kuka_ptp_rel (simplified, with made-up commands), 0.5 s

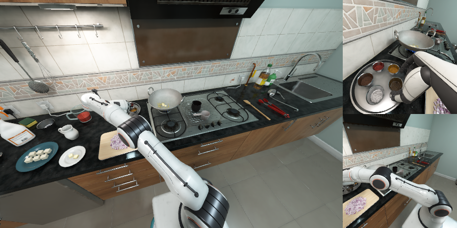R joints -35 58 45 -74 93 109, 812 312 77, 46 7 -89, 14 -99 0, 52, tips 21 16 177, 21 117 178, 9 62 105, -14 57 94, -30 55 85. Torso joints 524. Base. Head -16 42. Camera 23 135 679, 71 -21 -67, -28 -96 0

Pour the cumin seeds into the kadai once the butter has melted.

PTP_REL {A1 0.41, A2 2.97, A3 0.03, A4 0.70, A5 -3.07, A6 3.20}
